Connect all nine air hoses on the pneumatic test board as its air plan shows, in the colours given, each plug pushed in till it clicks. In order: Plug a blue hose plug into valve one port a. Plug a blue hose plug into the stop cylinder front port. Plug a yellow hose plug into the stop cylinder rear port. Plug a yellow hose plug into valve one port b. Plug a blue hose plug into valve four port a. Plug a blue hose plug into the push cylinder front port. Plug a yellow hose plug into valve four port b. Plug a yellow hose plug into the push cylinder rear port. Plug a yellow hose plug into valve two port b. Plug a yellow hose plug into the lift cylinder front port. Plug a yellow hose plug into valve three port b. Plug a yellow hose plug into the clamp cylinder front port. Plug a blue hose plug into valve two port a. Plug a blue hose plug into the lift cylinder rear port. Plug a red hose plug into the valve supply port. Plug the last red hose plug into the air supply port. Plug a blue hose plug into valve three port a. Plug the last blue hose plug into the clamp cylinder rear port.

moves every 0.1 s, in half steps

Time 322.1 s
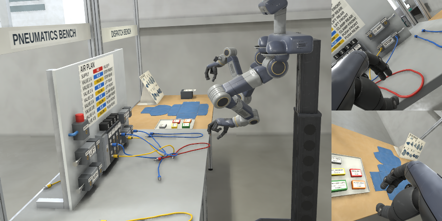C514 R572603866486598515433479571027t515526624i524568626m506568625r490540566l479539559e615627815 L561661742447584515580555478040t515481625i524426625m506426626r490460566l478461560e561594683

hold
L495526516500494500500t500497500i500502500m500502500e519536492
L486552533500488500500t500496499m500502499e540570489
L482562532500488500500t500488498i499506499m500506498r500500498l501500498e543570494
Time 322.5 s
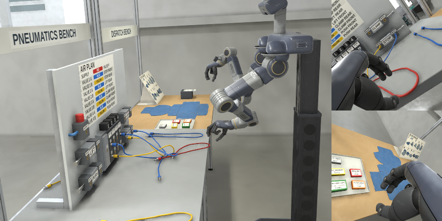C514 R571603866486598515433479571027t515526624i524568626m506568625r490540566l479539559e615627815 L559666746447584512582555481037t515479624i524427625m506427625r490460566l478461560e565602682

L481560523500492500500t500497500i500502500m500502500r499500500l501500500
L484552513500496500500t500490498i500505499m500505499r500500498l500500498
L488540506t500503501i500501500m500500501r500500501l500500501
L493522499t500494499i500503499m500503499r500500499l500500499
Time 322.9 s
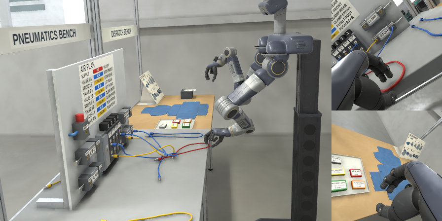C514 R572603866486598515433479571027t515526624i524568626m506568625r490540566l479539559e615627815 L555678749446584510582555484024t515471623i524432625m506432624r490460565l479461559e570609684

Lt500505501i500499501m500499501r500500501l500500501
hold
hold
hold
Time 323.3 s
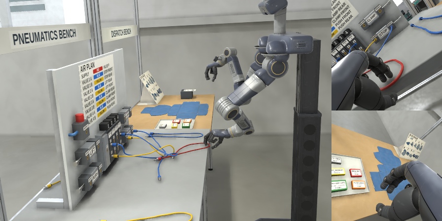C514 R572603866486598515433479571027t515526624i524568626m506568625r490540566l479539559e615627815 L555679749446584510582555484029t515475624i524431626m506431625r490460566l478461559e570610684

Lt500496500i500506500m500505500
hold
Li500506500m500505500
Lt500497501i500506500m500505500
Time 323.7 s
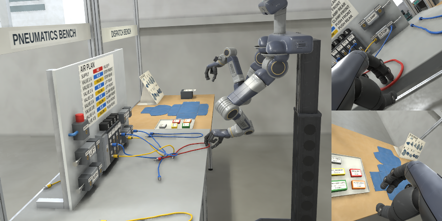C514 R572603866486598515433479571027t515526624i524568626m506568625r490540566l479539559e615627815 L555679749446584510582555484020t515471624i524436626m506436625r490460566l478461559e570610684

Lt500497501i500506500m500505500
Lt500496500i500507500m500505500
Lt500494500i500507500m500501500
Lt499494499
